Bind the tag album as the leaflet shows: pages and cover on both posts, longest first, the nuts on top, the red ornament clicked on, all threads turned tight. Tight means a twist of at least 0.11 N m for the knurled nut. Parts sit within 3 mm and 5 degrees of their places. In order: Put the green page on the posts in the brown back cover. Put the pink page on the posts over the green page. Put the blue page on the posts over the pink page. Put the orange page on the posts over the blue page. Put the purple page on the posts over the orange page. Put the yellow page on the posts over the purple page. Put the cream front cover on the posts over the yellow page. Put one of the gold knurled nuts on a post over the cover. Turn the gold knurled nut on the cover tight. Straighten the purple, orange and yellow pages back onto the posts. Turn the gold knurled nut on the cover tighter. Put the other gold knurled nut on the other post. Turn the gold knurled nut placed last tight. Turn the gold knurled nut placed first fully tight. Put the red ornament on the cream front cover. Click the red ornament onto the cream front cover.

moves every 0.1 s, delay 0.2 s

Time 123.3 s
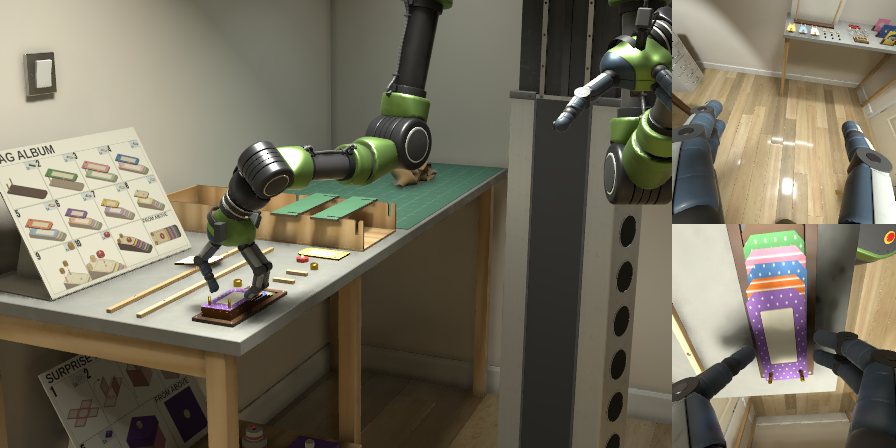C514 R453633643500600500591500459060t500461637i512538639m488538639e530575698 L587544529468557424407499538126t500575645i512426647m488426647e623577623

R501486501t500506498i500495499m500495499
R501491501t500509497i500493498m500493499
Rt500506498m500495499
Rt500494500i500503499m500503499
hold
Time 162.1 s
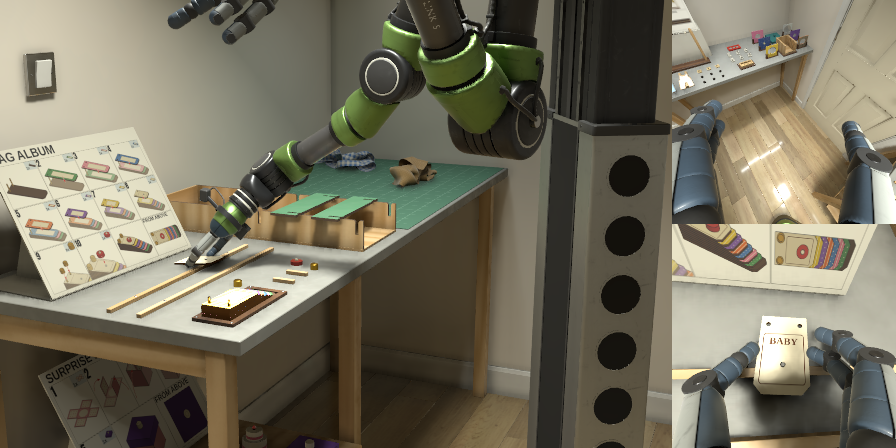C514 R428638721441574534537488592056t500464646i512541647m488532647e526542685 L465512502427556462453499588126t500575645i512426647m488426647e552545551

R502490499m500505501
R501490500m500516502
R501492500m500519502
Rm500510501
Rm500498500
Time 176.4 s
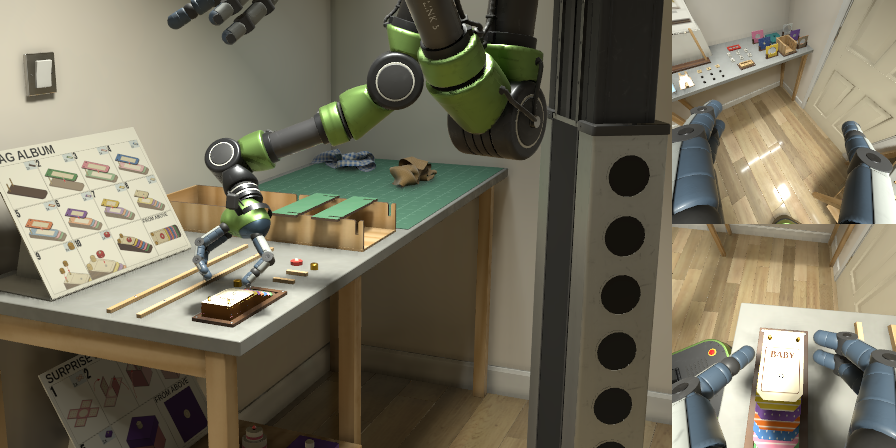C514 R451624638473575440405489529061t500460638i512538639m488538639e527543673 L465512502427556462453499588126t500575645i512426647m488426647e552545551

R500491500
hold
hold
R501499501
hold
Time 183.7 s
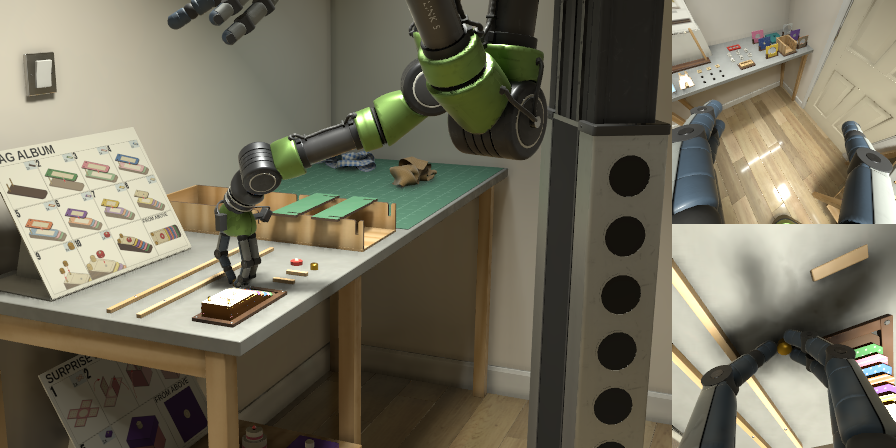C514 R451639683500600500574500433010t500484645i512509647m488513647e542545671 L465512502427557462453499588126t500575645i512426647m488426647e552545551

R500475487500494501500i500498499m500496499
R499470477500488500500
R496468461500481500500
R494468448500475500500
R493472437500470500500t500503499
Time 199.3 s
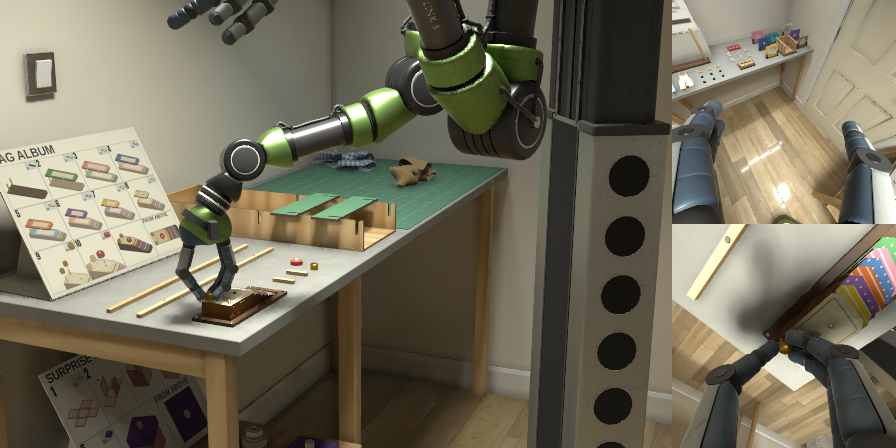C514 R443630635500600500589500545007t500487646i512510646m488511646e537545667 L465512502427557462453499588126t500575645i512426647m488426647e552545551

hold
R501499501500497500500t500504499i500498499m500497499
R501498501500492500500t500501500i500499500m500499500
R501496501500480500500t500499500i500501500m500501500
R502493501500468500500t500498500i500502500m500502500
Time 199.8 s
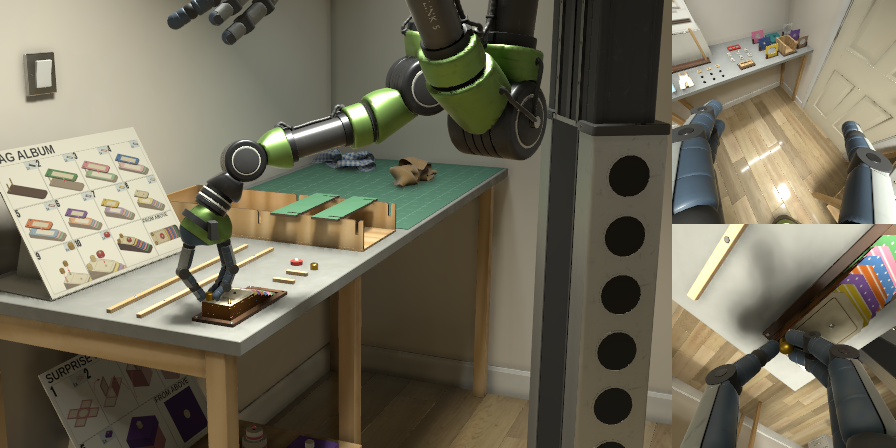C514 R444631635500600500589500545007t500487646i512511646m488511646e537545667 L465512502427557462453499588126t500575645i512426647m488426647e552545551

R502491500500453500500t500497500i500504500m500504500
R501491500500441500500t500498499
R501493499499432500500m500502500
R500495499498427501500i500502500
R500497499498425500500i500502500m500501500
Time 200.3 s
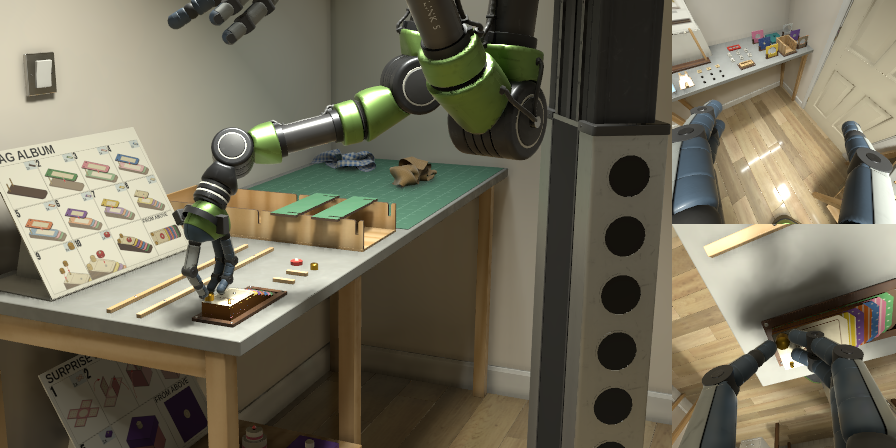C514 R444628636501600501553498585014t500483646i512514646m488515646e534544667 L465512502427556462453499588126t500575645i512426647m488426647e552545551

R501498499498424500500
R501498500499424499500
R502498501499424499500
R502497501500424499500
R503498502500424499500
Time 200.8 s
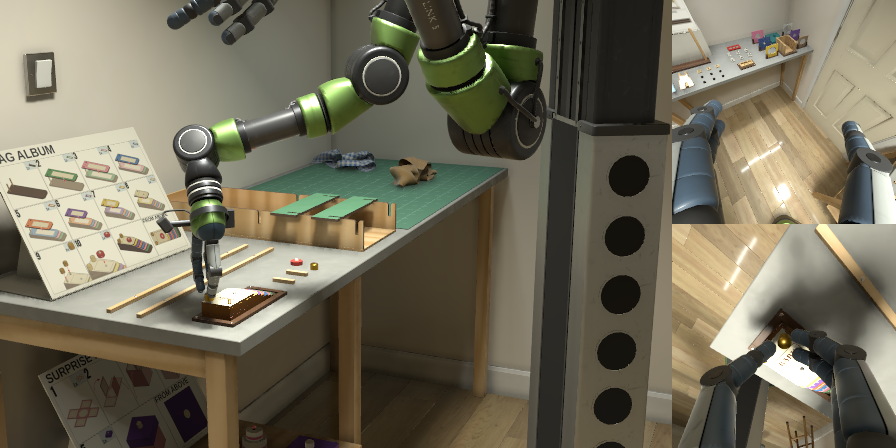C514 R444628635499600500446499584016t500483645i512516646m488516646e514538664 L465512502427556462453499588126t500575645i512426647m488426647e552545551

R503498502501424499500
R503498502501424498500
R502498502502424498500
R502498502502424499500
R502498502502424499500
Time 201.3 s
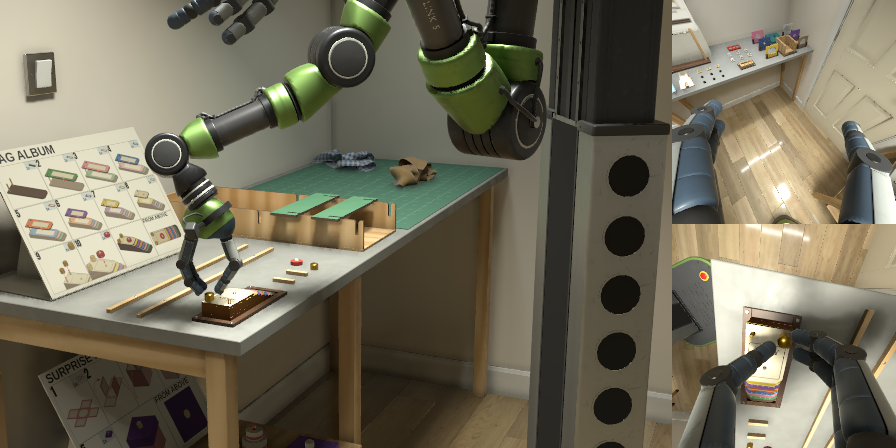C514 R444628636499600499400499506016t500483645i512516646m488516646e502532659 L465512502427556462453499588126t500575645i512426647m488426647e552545551

R501498502501424500500
R501498502501424500500
R500498502502424500500
R500499502502424501500
R500499502502424501500
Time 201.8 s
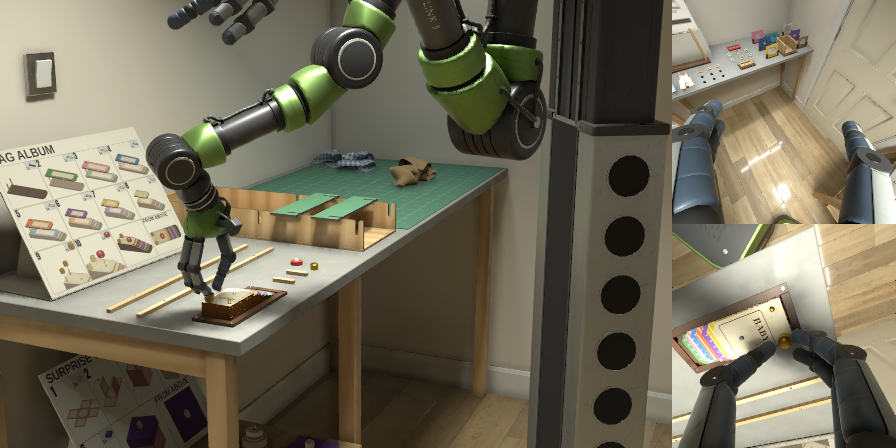C514 R444628636500600498444498417016t500483645i512516646m488516646e504532652 L465512502427557462453499588126t500575645i512426647m488426647e552545551

R500499502501424501500
R500499501501424502500
R500499501501424502500
R500499501500424502500
R500499501500426502500
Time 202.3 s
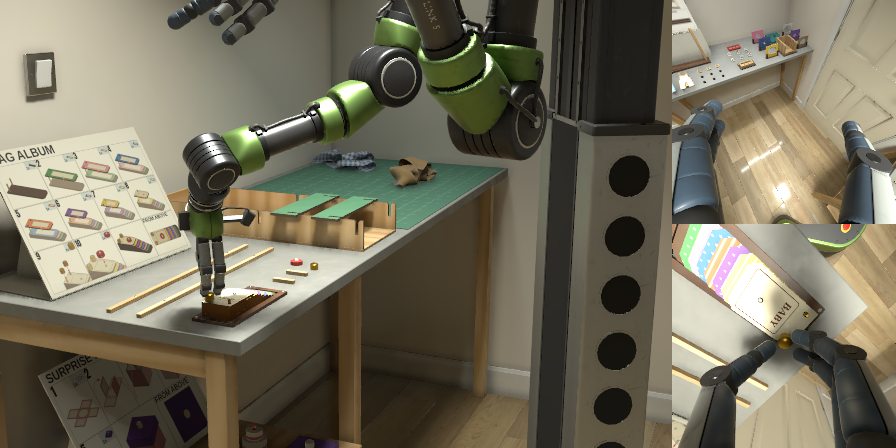C514 R444628636502600499543498410016t500483645i512516646m488516646e521540656 L465512502427557462453499588126t500575645i512426647m488426647e552545551

R499500500500429502500
R499502500499436503500
R499504500499444503500
R498505500499456503500
R498505500499470503500
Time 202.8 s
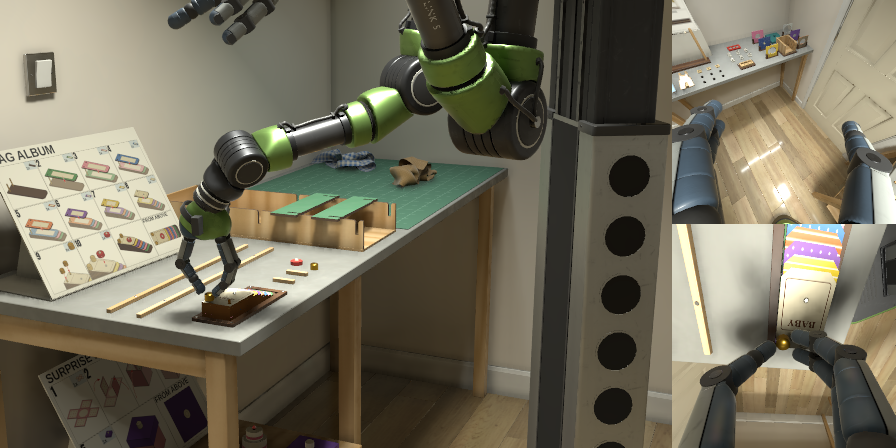C514 R444628636503600501599497485016t500483645i512516646m488516646e535544664 L465512502427556462453499588126t500575645i512426647m488426647e552545551

R499504500499482502500
R500503501
hold
hold
hold
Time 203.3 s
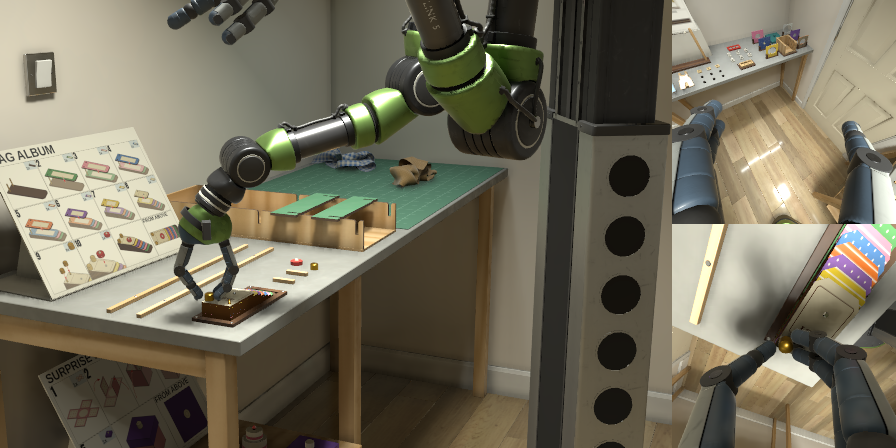C514 R443630635500600500598500520016t500483645i512516646m488516646e537545666 L465512502427557462453499588126t500575645i512426647m488426647e552545551

hold
Rt500504500i500495500m500496500
hold
Rt500504500m500496500
R501499500i500495500m500495500
Rt500499500i500495500m500495500
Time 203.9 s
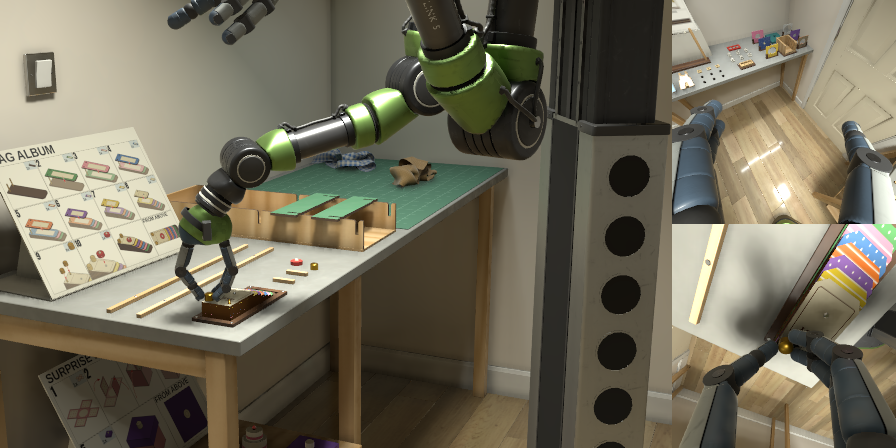C514 R443630635500600500598500520010t500486646i512512647m488513647e537545666 L465512502427557462453499588126t500575645i512426647m488426647e552545551

Rt500502499i500499499m500499499
Rt500505498i500497498m500498498
Rt500507497
R500499500500501500500m500497499
R500499501500506500500t500505498
R501499501500513500500
R501499501500523500500t500504499i500496499
R501499501500533500500
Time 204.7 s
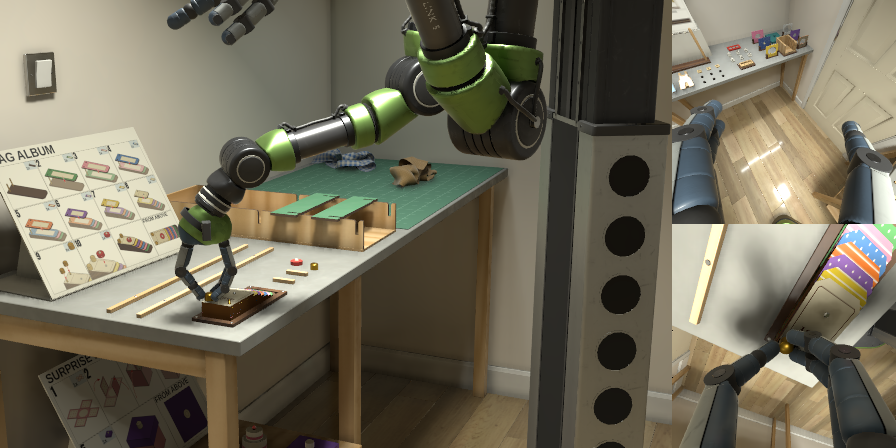C514 R443630635500600500598500518008t500487645i512511646m488512646e537545666 L465512502427557462453499588126t500575645i512426647m488426647e552545551

R501500501500545500500
R501500502500554501500
R500499502500562501500i500499500
R501499502501567501500i500499499
R501499502501570501500t500505498
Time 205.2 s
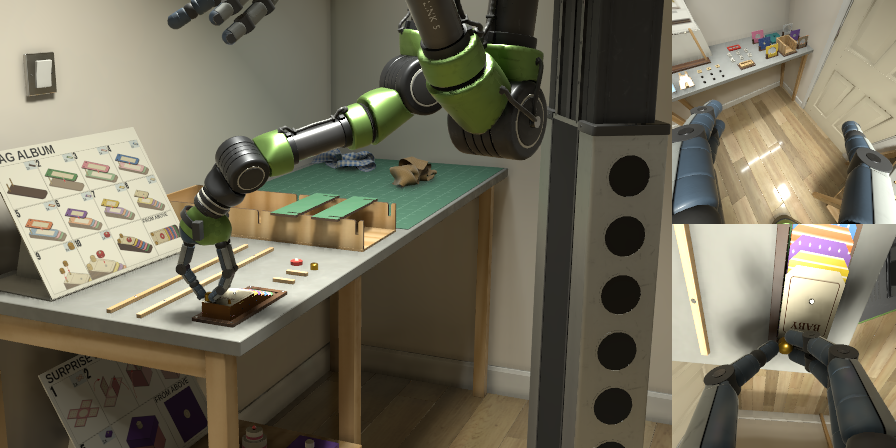C514 R444631636501600499596498472007t500486645i512510646m488512646e534544664 L465512502427556462453499588126t500575645i512426647m488426647e552545551

R501499501501571500500
R501499501501571500500
R502498501501571499500
R502498501501571499500
R502498501501571498500
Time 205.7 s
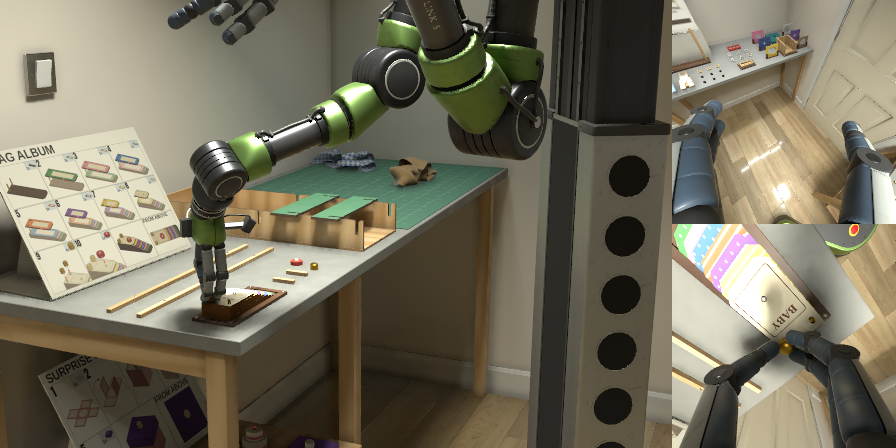C514 R444631636499600498534499406007t500487645i512510646m488512646e521540656 L465512502427556462453499588126t500575645i512426647m488426647e552545551

R502498501500572498500
R502498501500572498500
R503498501500572498500
R503498500500571498500
R503498500499571498500
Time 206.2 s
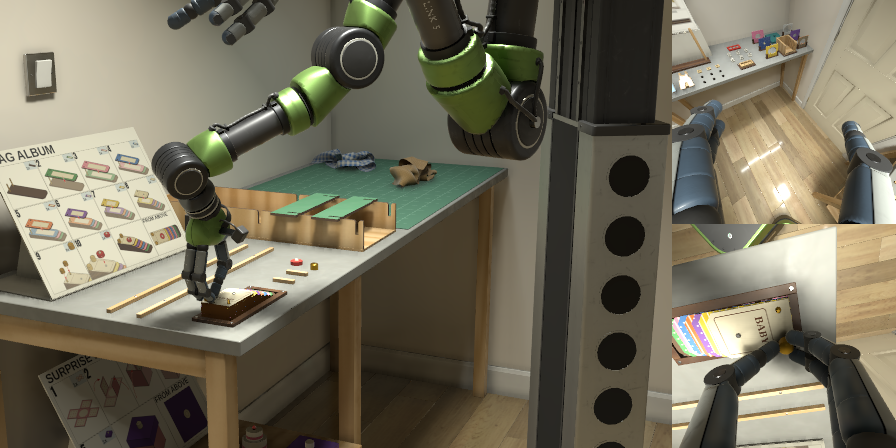C514 R444631636498600499441499419007t500487645i512511646m488512646e503531651 L465512502427556462453499588126t500575645i512426647m488426647e552545551

R502498500499572499500
R502498500499572499500
R502499500498572499500
R502499500498572499500
R501499499498572500500
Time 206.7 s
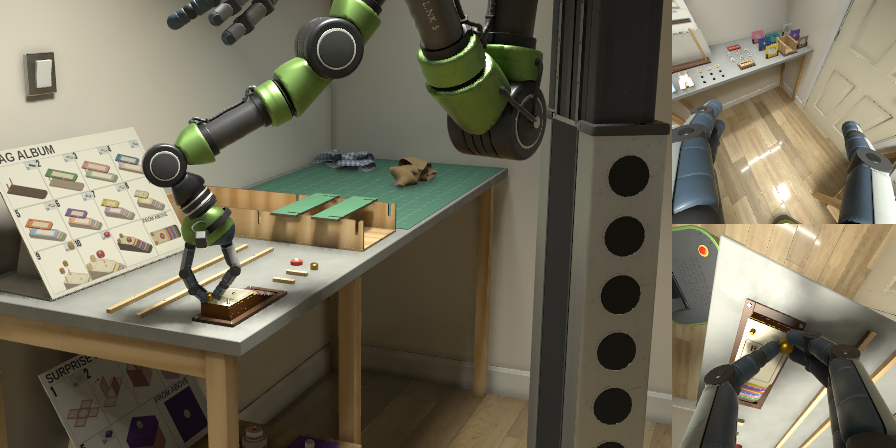C514 R444631635499600501400499503007t500487645i512511646m488512646e498528656 L465512502427557462453499588126t500575645i512426647m488426647e552545551

R501499499498572500500
R501498500498572500500t500504499m500496498
R501498500498572500500
R501498500498572501500
R500499500498572501500
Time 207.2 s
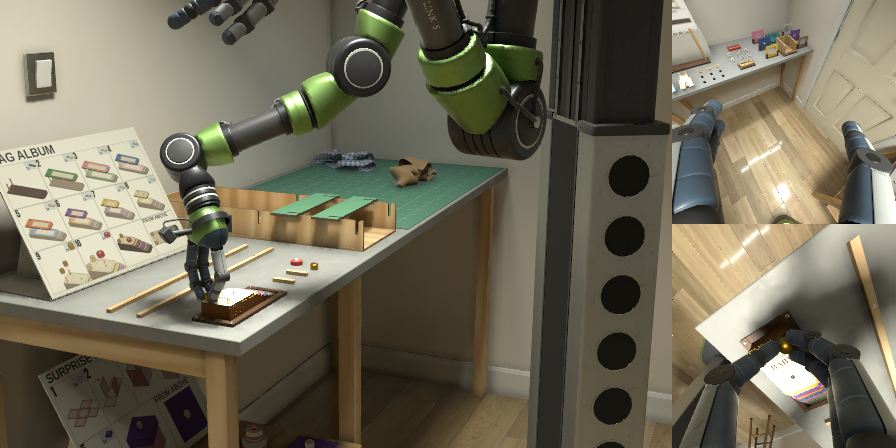C514 R444631635500600502447498585007t500487645i512511646m488512646e511537664 L465512502427557462453499588126t500575645i512426647m488426647e552545551

R500499500498571501500
R500499500498569502500
R500498501499565502500
R500498501499557502500
R500498500499549502500
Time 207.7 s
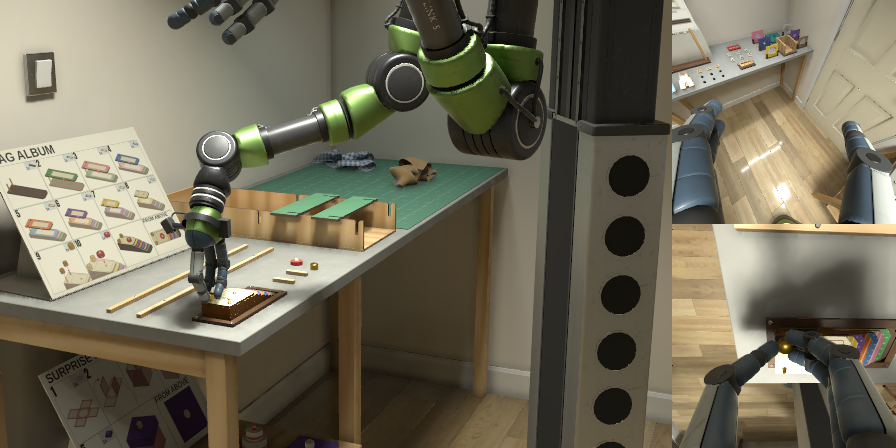C514 R444631635502600501540498592007t500486645i512510646m488511646e529543667 L465512502427557462453499588126t500575645i512426647m488426647e552545551

R500499500499537503500
R500499500499527503500
R500499500499516502500
hold
hold
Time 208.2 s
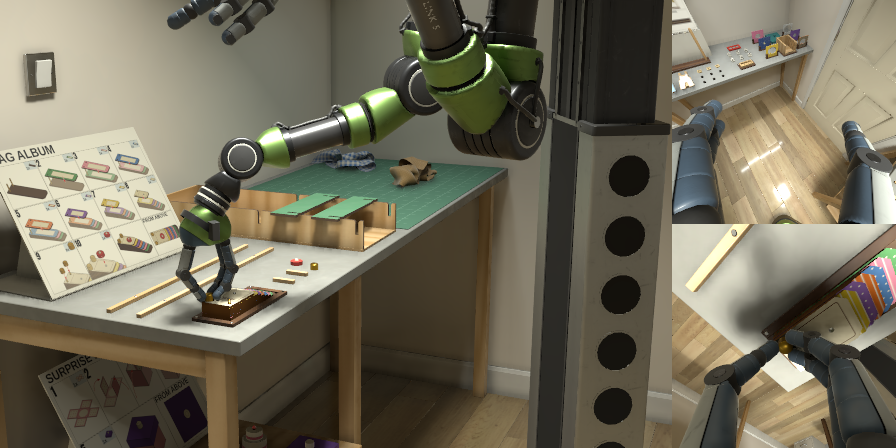C514 R444631635501600500587499550007t500486645i512510646m488511646e536545667 L465512502427557462453499588126t500575645i512426647m488426647e552545551

hold
Ri500498500m500498500
Rt500503499i500499500
Rt500502500m500499500
R501498501500497500500t500501500i500499500
R501498501500491500500t500499500i500501499m500500499
R501496501500479500500t500498499i500502499m500502499
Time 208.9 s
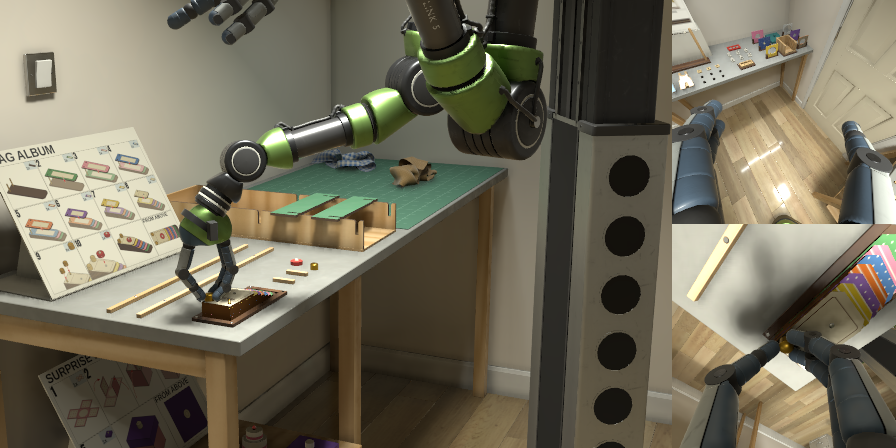C514 R443631635500600500590500544008t500487645i512511646m488512646e537545667 L465512502427556462453499588126t500575645i512426647m488426647e552545551

R502493500500466500500t500497499i500503499m500503499
R502491500500451500500i500502500
R501491500500439500500t500499500m500501500
R501493499499431501500i500502501m500501501
R500495499498427501500t500499501i500502501m500501501
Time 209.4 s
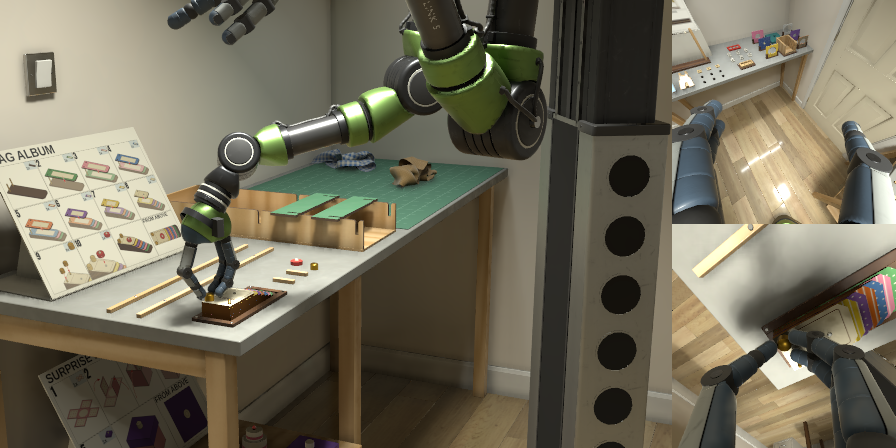C514 R444629635501600501572499570013t500484645i512514646m488514645e535545667 L465512502427556462453499588126t500575645i512426647m488426647e552545551

R501497499498425500500
R501498499498424500500m500501500
R501498500499424499500i500501500m500501500
R502498501499424499500
R502498501500424498500
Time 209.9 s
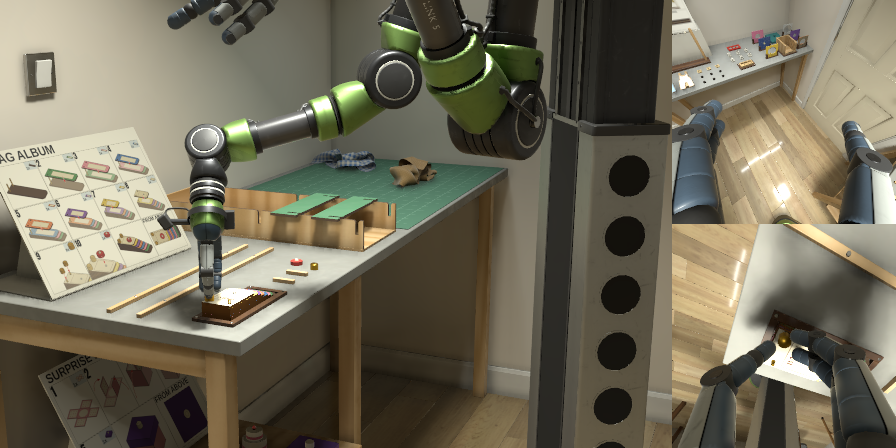C514 R444628635499600501482499598016t500482646i512515647m488516646e521541666 L465512502427557462453499588126t500575645i512426647m488426647e552545551

R503498502500424498500
R503498502501424499500
R503498502501424499500
R502498502502424499500
R502498502502424499500
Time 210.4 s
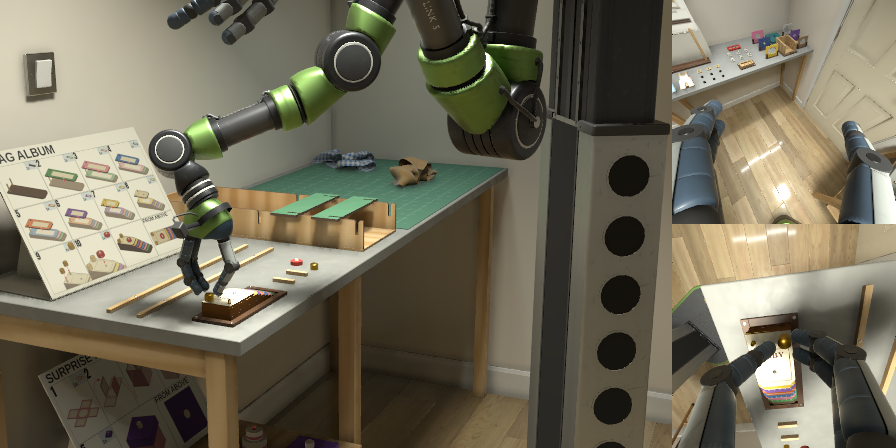C514 R444628635498600499406499534017t500482646i512516646m488516646e504533660 L465512502427557462453499588126t500575645i512426647m488426647e552545551

R501498503502424499500
R501498503502424500500
R501499503502424500500
R500499502502424501500
R500499502502424501500
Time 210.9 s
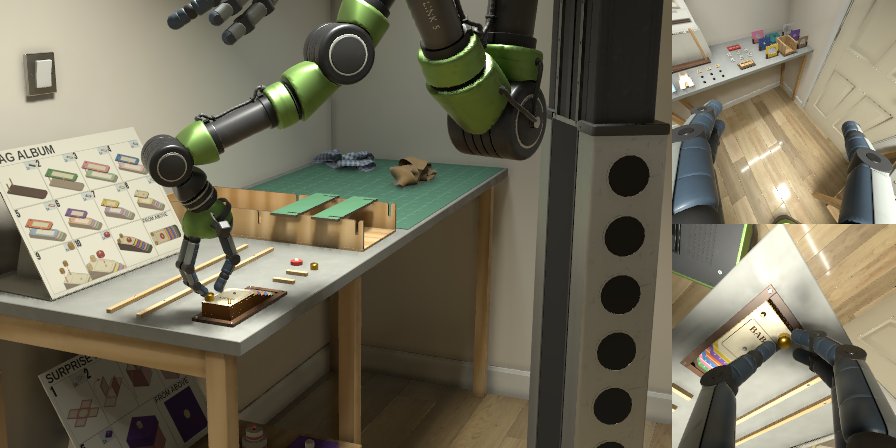C514 R444628636500600498423499436017t500482646i512516646m488516646e502530653 L465512502427557462453499588126t500575645i512426647m488426647e552545551

R500499502501424501500
R500498502501424501500
R500498501501424501500
R500498501501424502500
R500499501501424502500
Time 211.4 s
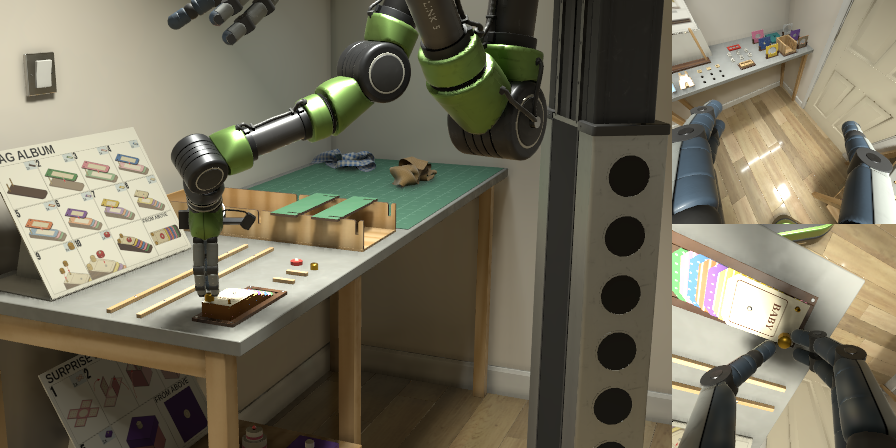C514 R444628636501600498516498401017t500482646i512516646m488516646e518539655 L465512502427557462453499588126t500575645i512426647m488426647e552545551

R500500500500427503500
R500501500500430503500
R499502500499437503500
R498504500499444503500
R498505500499457503500
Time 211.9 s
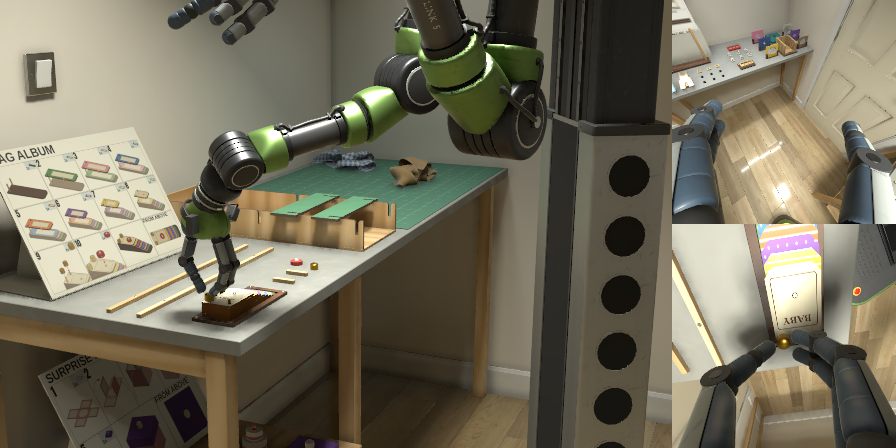C514 R444628636503600500592498462017t500482646i512516646m488516646e533544663 L465512502427556462453499588126t500575645i512426647m488426647e552545551

R498505501499471503500
R499504501499483502500
hold
hold
hold
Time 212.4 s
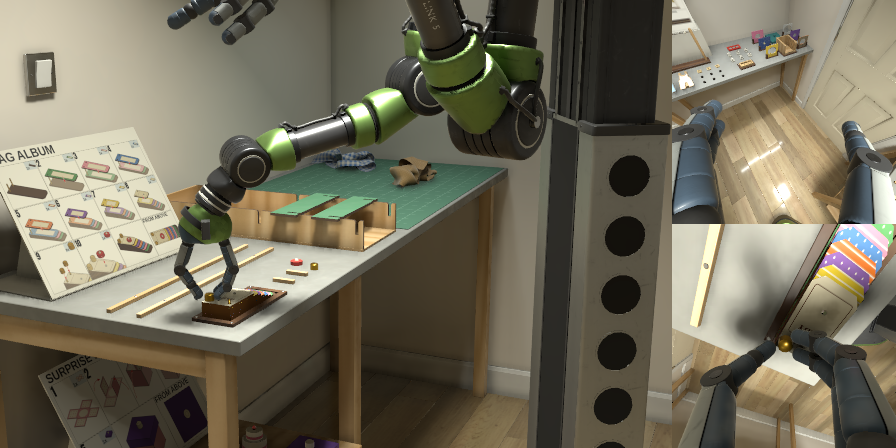C514 R444630635500600500598500518017t500482646i512516646m488516646e537545666 L465512502427557462453499588126t500575645i512426647m488426647e552545551

hold
hold
Rt500506500i500495500m500496500
R501500500
Rm500496500
Rt500501500i500495500m500495500
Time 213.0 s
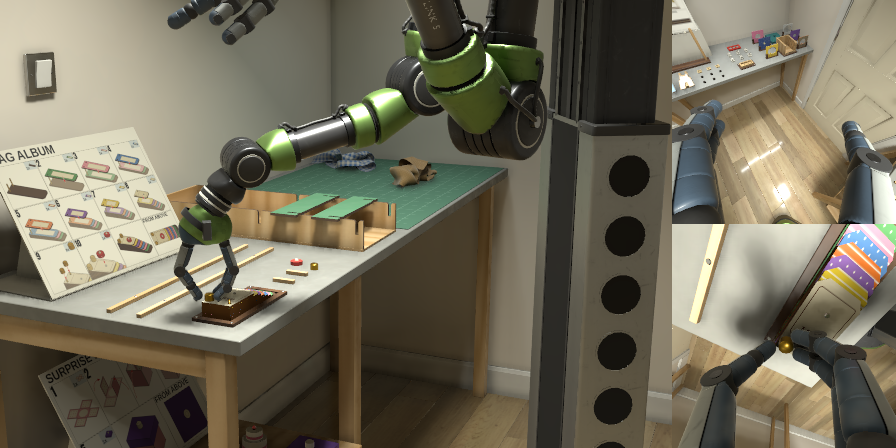C514 R443630635500600500598500521016t500483646i512516647m488516646e537545667 L465512502427556462453499588126t500575645i512426647m488426647e552545551

Ri500500499
Rt500504498i500498499m500499499
Rt500508497i500496498m500498498
Rt500506498i500497499m500499499
R501499501500502500500
R501499501500507500500
R501499501500514500500
R501499501500524500500m500497499
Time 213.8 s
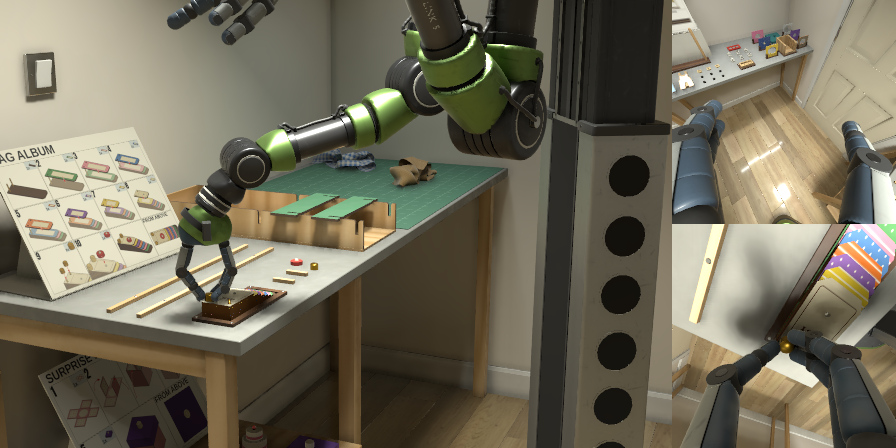C514 R443631635500600500598500520008t500487646i512512646m488513646e537545666 L465512502427557462453499588126t500575645i512426647m488426647e552545551

R502500501500534500500
R502500501500546500500i500496499
R501500501500555500500t500506498m500497499
R501499502501563500500
R501499502501567500500
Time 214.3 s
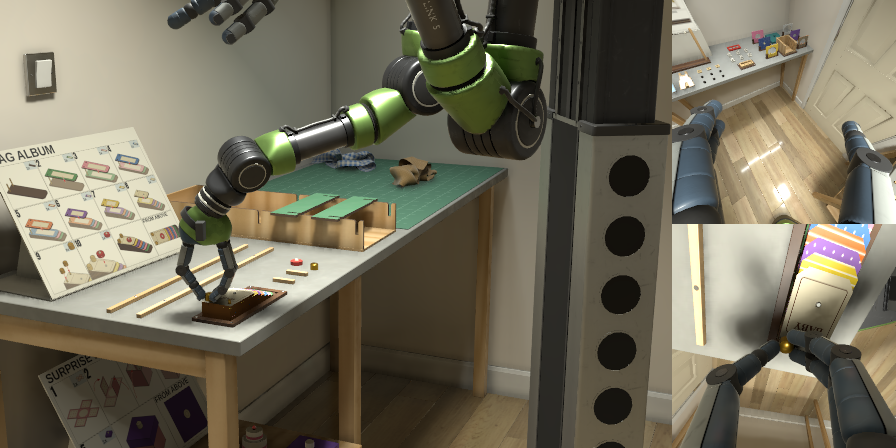C514 R444631635501600499599499486008t500487646i512512646m488512646e535544665 L465512502427556462453499588126t500575645i512426647m488426647e552545551

R501499502501570500500
R502499501501571500500
R502499501502571500500
R502499501502571499500
R503499501501572499500
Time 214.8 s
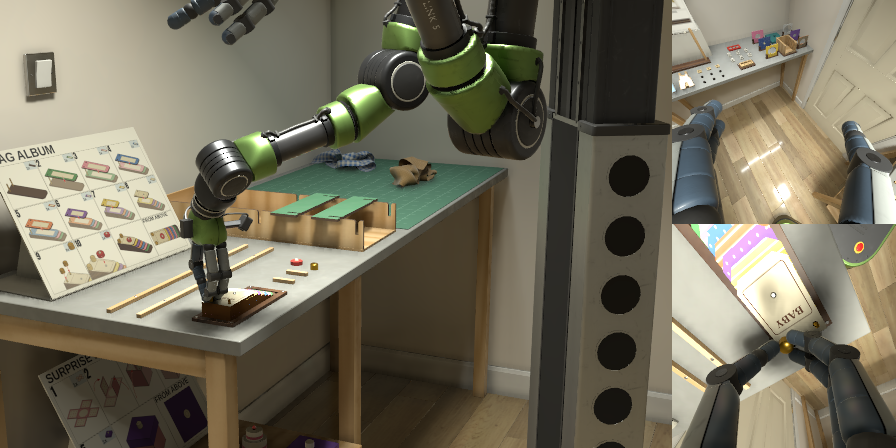C514 R444631636500600498550498414007t500487646i512511646m488512646e524541658 L465512502427556462453499588126t500575645i512426647m488426647e552545551

R505499501500572498500
R508500501500572497500
R511501500499572497500
R512501498499572497500i500494498
R513502497499572497500
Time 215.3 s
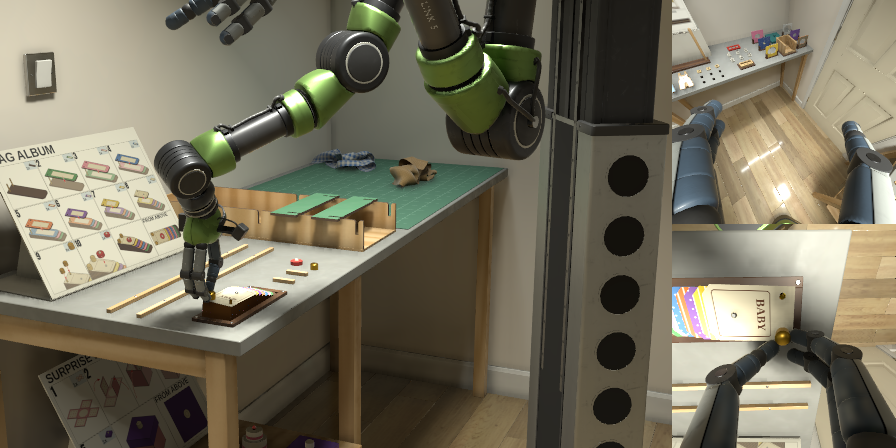C514 R442630636497600500457498410008t500487646i512514647m488510645e506532651 L464512502427557462453499588126t500575645i512426647m488426647e552545551

R513504495498572497500
R511503495498572497500t500498501m500499500
R509503495498572497500
R507503495498572498500i500497499
R505502495498572499500i500497499m500498499
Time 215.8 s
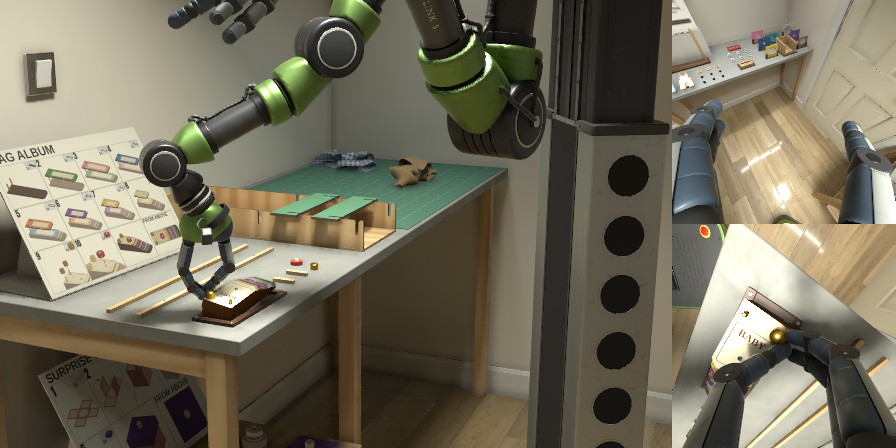C514 R443630637498600501401498485000t500500640i512510646m488510645e497528655 L465512502427556462453499588126t500575645i512426647m488426647e553545551

R505502496498572499500
R504502496497572499500i500497499
R504502496497572500500t500491505
R504502496498572500500m500496499
R505502496498572500500
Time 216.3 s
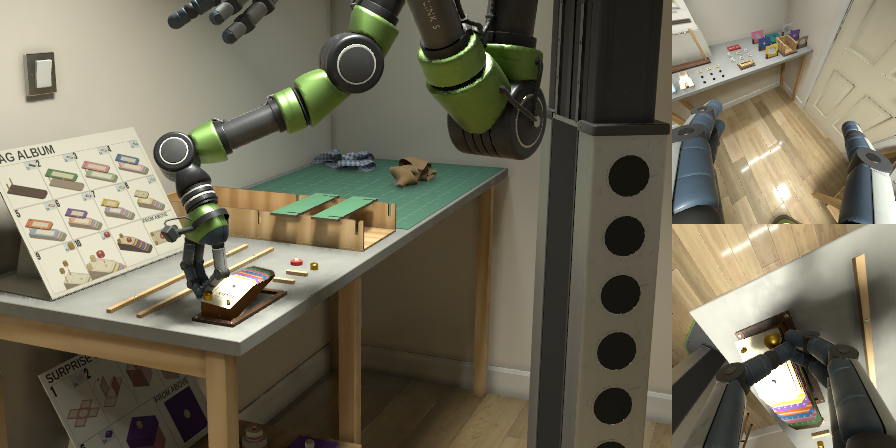C514 R443630636499600502433498574000t500503638i512509646m488512646e508535663 L465512502427556462453499588126t500575645i512426647m488426647e552545551

R506502496498572500500
R508503496497571500500
R509505496497569500500
R508504495497565500500t500498501i500499500
R510506493497558500500
